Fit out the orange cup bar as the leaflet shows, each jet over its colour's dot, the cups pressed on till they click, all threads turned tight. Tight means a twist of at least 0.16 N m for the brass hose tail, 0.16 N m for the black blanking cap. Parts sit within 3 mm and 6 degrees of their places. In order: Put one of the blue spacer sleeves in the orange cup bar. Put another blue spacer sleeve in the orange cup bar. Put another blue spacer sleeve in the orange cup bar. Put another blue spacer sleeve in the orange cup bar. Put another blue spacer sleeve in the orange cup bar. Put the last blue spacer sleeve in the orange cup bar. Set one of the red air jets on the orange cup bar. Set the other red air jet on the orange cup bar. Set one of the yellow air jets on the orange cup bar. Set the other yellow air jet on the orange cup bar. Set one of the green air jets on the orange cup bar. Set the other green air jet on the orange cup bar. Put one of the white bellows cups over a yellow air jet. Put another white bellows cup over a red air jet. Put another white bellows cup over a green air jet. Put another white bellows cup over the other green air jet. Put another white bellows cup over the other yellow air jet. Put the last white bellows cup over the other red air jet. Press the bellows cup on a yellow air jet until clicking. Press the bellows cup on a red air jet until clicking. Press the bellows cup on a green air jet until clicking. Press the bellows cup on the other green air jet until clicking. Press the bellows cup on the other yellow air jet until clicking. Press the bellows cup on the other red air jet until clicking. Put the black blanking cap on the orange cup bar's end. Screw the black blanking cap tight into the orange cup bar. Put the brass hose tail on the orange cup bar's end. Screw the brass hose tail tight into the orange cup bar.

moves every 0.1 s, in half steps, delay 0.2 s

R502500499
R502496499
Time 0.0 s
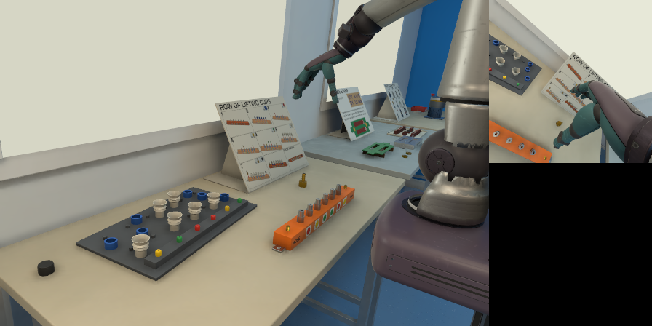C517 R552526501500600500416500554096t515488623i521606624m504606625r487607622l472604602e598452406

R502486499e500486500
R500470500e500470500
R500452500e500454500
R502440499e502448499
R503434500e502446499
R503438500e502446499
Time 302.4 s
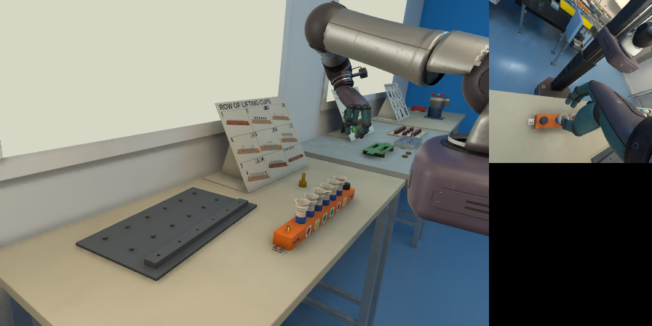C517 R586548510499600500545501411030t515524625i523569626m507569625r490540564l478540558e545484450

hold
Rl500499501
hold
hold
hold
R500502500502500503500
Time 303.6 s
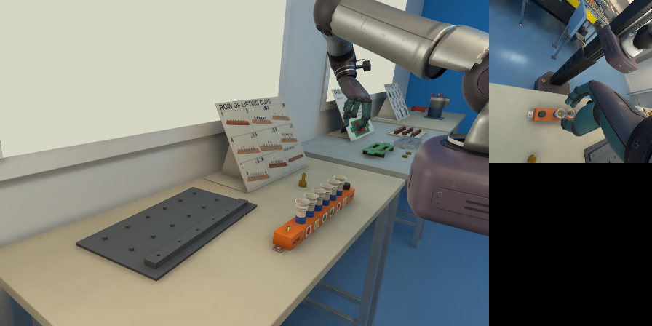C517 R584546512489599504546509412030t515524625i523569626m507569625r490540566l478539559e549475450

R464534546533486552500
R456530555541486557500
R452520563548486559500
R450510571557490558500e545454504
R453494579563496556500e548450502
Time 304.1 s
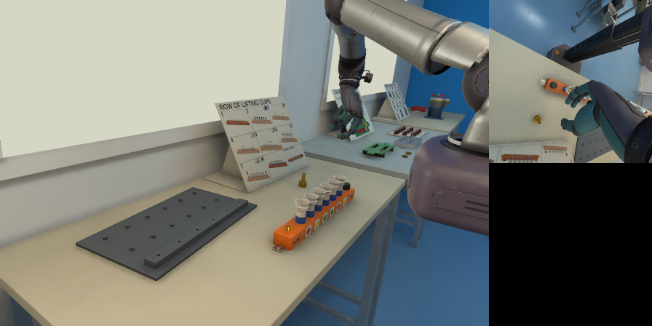C517 R575553522453586522545545423030t515524625i523569626m507569625r490540566l478539559e554470451

R462480584569502551500e553446498
R475464588575510545500e555444497
R491454586576518536500e557444493
R509444580573528526500e559442489
R529442570568536515500e561442482
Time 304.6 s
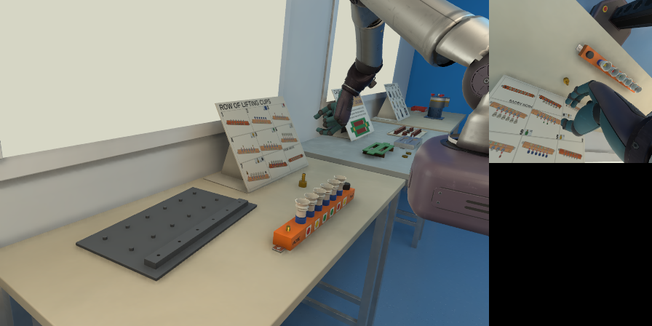C517 R565549541427544553521587456030t515524625i523569626m507569625r490540566l478539559e564460452

R550444555561542502500e562442480
R563454536550546491500e560444476
R569468517538542475500e553448474
R556482502527532458500e541458475
R530496493518516443500e527472480
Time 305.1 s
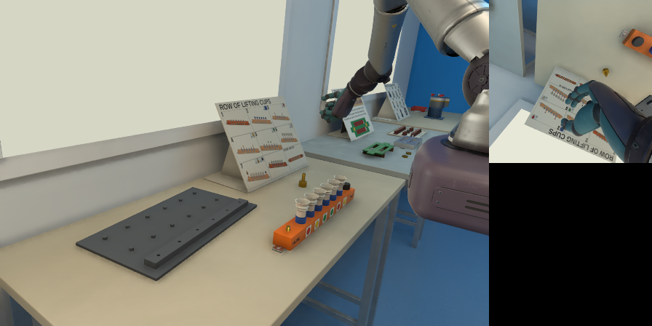C517 R574537556444509582510599496030t515524625i523569626m507569625r490540566l478539559e577448449

R495506494509498434500e515484487
R465514493503484429500e505494496
R444518491494474428500e498502501
R431522486488468429500
R423526479483464429500e492508506
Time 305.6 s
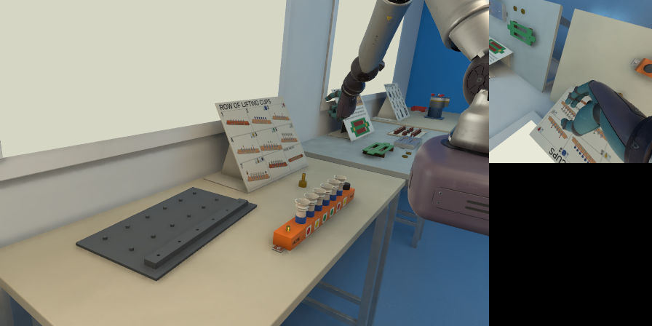C517 R576537556453520586549587506030t515524625i523569626m507569625r490540566l478539559e583442445

R428524476479462434500e490510507
R433522472475462434500e490512510
R444518471470464435500e488516511
R457512475467470438500e486520515
R474504477465476439500
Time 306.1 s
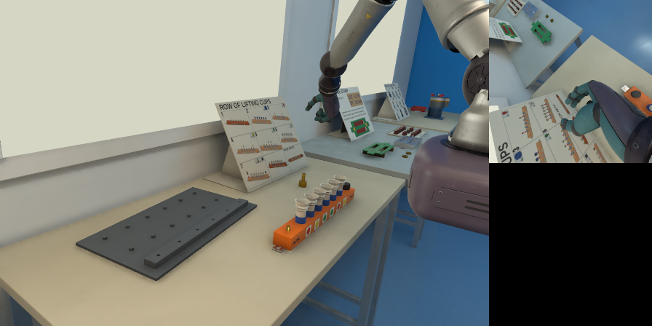C517 R561544551452555568582555514030t515524625i523569626m507569625r490540566l478539559e581444446

R486498481464480444500
R495492479463484450500
R498490477464488457500
R498486474465490462500
R498486470465490466500
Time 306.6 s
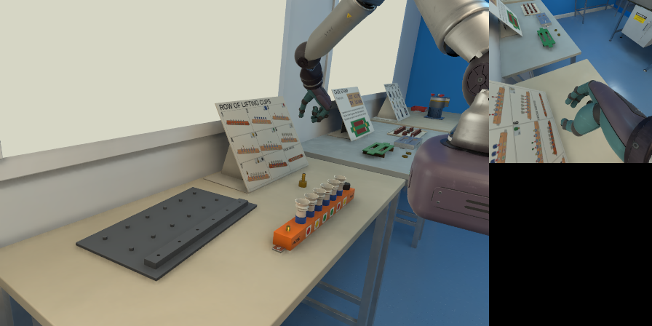C517 R557546545474588540596519519030t515524625i523569626m507569625r490540566l478539559e578449450

R496484468466490470500
R498484467467492475500
R496484468469494481500
R498486470471494484500
R497486472476496488500
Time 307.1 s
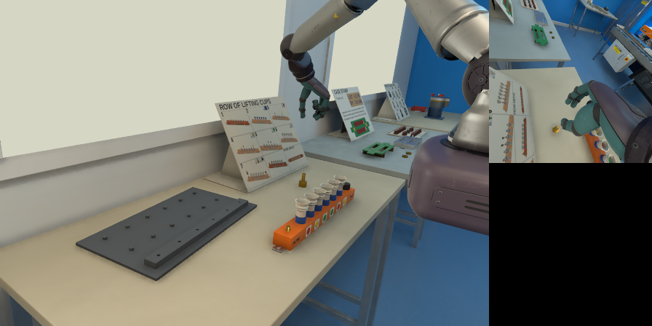C517 R557544539491598518597505523030t515524625i523569626m507569625r490540566l478539559e576452452

R497488475480496490500
R497490480484496492500
R498492484488498494500
hold
R501496494497500500500
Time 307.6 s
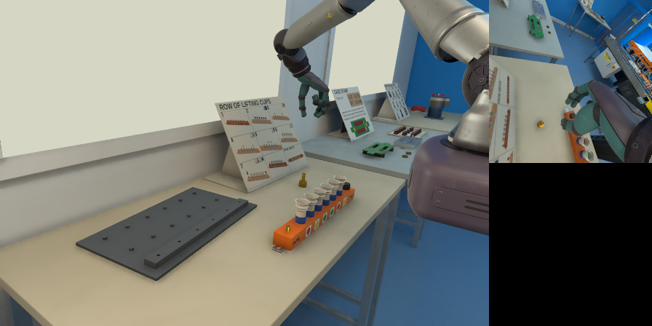C517 R557542533499600502597500525030t515524625i523569626m507569625r490540566l478539559e574455453

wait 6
R502498496
hold
hold
R500498497
hold
R500500497t500499500i500502500m500501501
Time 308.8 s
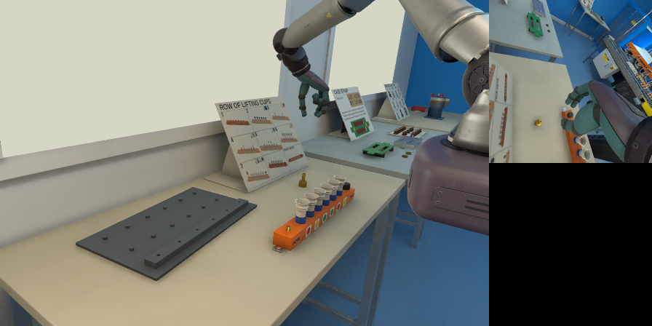C517 R557541532500600500597500525030t515524625i523569626m507569625r490540566l478539559e574455453

R500512497
R500528497m500501500
R500554497
R500580497
R500602497
R500614497
R500620497500500500500
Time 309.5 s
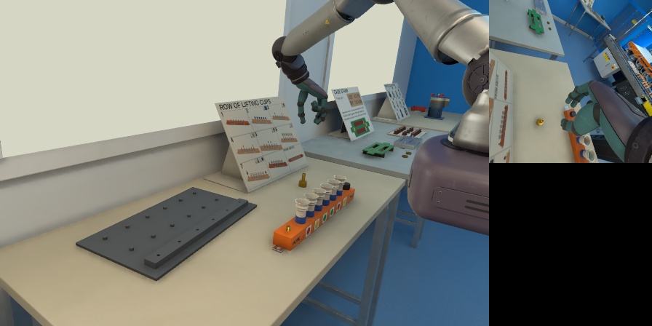C517 R556549532500600500597500525033t515523625i523571626m507571625r490540566l478539559e573458455

R500622497
R500616497
R500606497
R502582499
R500560497
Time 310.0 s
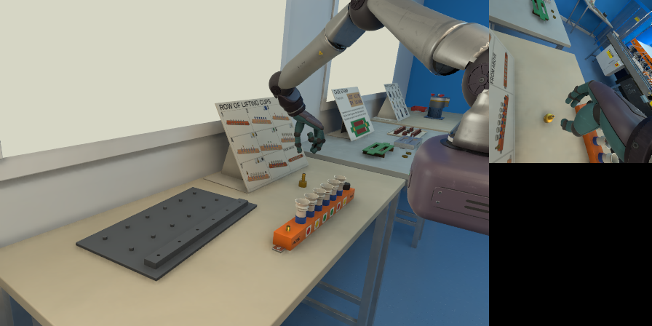C517 R556576532500600500597500525033t515523625i523571626m507571625r490540566l478539559e570475462

R500532497
hold
hold
hold
hold
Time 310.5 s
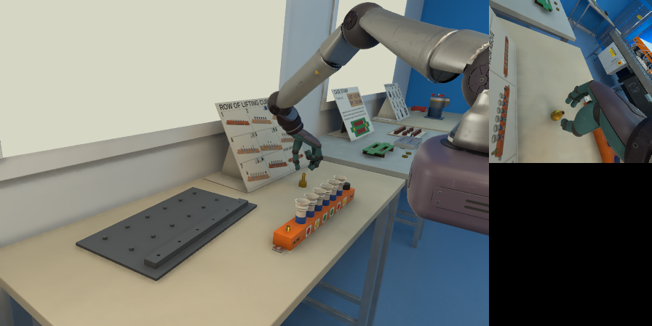C517 R556586532500600500597500525033t515523625i523571626m507571625r490540566l478539559e569481464

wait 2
R502510499
R502522499
R502544499
R502554499
R502558499
R502548499
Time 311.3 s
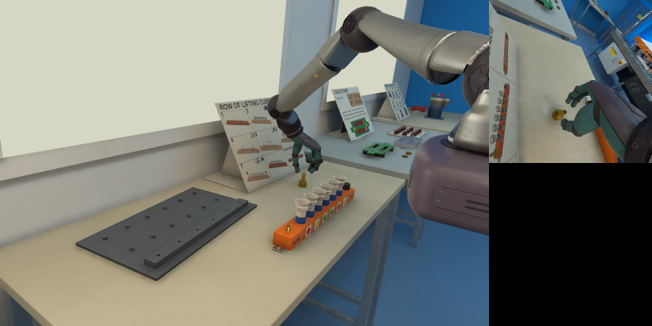C517 R556590532500600500597500525033t515523625i523571626m507571625r490540566l478539559e569483464

R502532499
R500518497t500506500i500495500m500495500
hold
R500502497500498500500t500506500i500494500m500495500
Rt500505500i500494500m500495500
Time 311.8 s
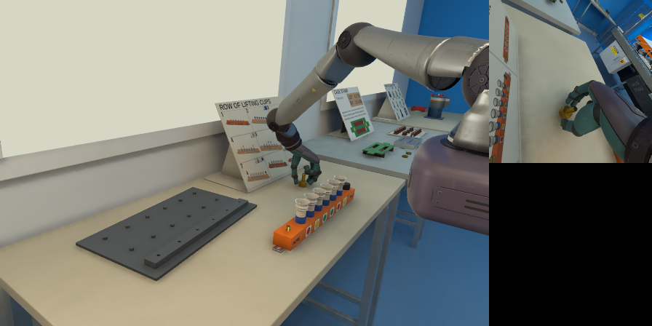C517 R557599533500600500597500525031t515524625i523570626m507570625r490540566l478539559e568491466

Rt500500499i500494500m499500500e492500496
R500498497t501505498i500498499m500498499
Rt501512496i499496498m500496498r500500498l500501498
Rt502517496i499495498m500494498r500500497l501500497
Ri499493498m499494498l501501497
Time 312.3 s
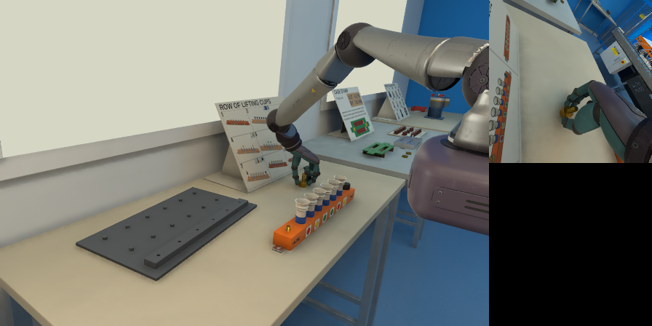C517 R556599533500600500596500526022t515527624i524564626m506565625r490540566l478539559e567491465

R502488496m499493497r500500497l501501497
R502470496t501514496i499492498r500500497
R497450480m500492497l500500498
R490434455t501515495r500500497l500500498
R481434420t501516495l500500498
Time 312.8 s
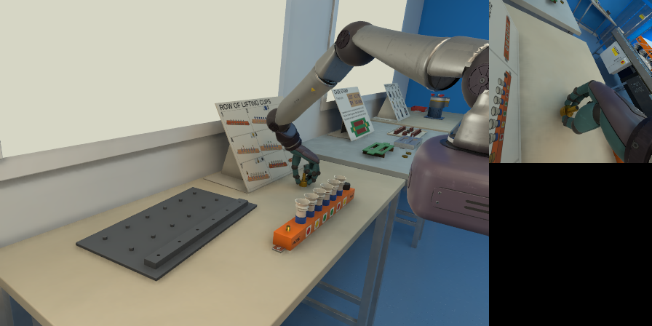C517 R556598532500600500596500526020t515530624i524565625m506565625r490540561l479540555e567490465

R474446393r500501497l500501498
R470460374i498492497l500501498
R469470366e475422452
R468472365r499501499l500501499e472430448
R468472365e472436448
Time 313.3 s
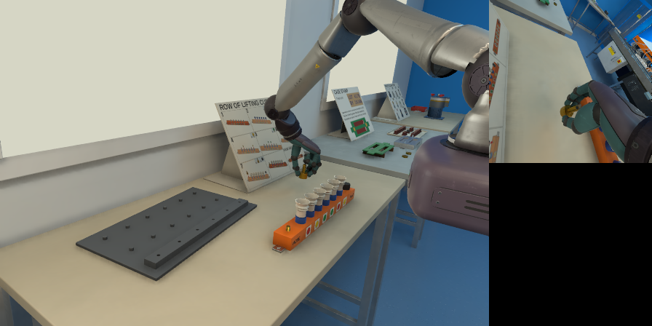C517 R552587517500600500596500526019t515530624i524564625m506565625r490541557l478541552e566472459

R468472365e475442449
R468472365r500502499
R470474364
R468474365
R468474365
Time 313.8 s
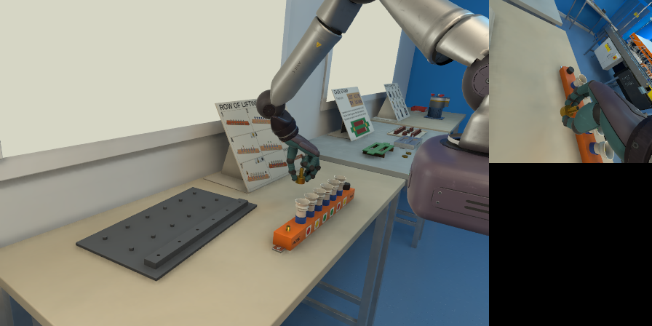C517 R545581489500600500596500526019t515530624i523565625m506565625r490542556l478542551e560458448

R468474365498502501500
R469474366
R469474366
R469480366e471478447
R471490368
